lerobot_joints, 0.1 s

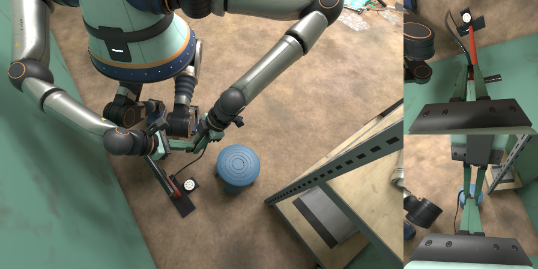R joints 70 -14 -94 56 -64 55 -68, 335 255 554, -38 61 -69, 85 53 1, 0. L joints 64 90 -97 128 80 -36 -22, 327 271 527, 27 -42 -87, 85 53 1, 13. Torso joints 36. Camera 566 363 1117, -44 -12 -89, -21 98 -3
{"right_j1.pos": 70.4, "right_j2.pos": -13.6, "right_j3.pos": -94.0, "right_j4.pos": 55.9, "right_j5.pos": -63.9, "right_j6.pos": 55.1, "right_j7.pos": -68.1, "right_grip.pos": 0, "left_j1.pos": 64.0, "left_j2.pos": 90.0, "left_j3.pos": -96.7, "left_j4.pos": 128.3, "left_j5.pos": 80.0, "left_j6.pos": -36.4, "left_j7.pos": -22.5, "left_grip.pos": 16, "t1.pos": 36.3}

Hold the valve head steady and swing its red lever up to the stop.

{"right_j1.pos": 70.1, "right_j2.pos": -13.8, "right_j3.pos": -94.0, "right_j4.pos": 55.7, "right_j5.pos": -63.9, "right_j6.pos": 55.0, "right_j7.pos": -68.2, "right_grip.pos": 0, "left_j1.pos": 64.1, "left_j2.pos": 89.8, "left_j3.pos": -96.6, "left_j4.pos": 128.3, "left_j5.pos": 79.8, "left_j6.pos": -36.4, "left_j7.pos": -22.2, "left_grip.pos": 0, "t1.pos": 36.3}
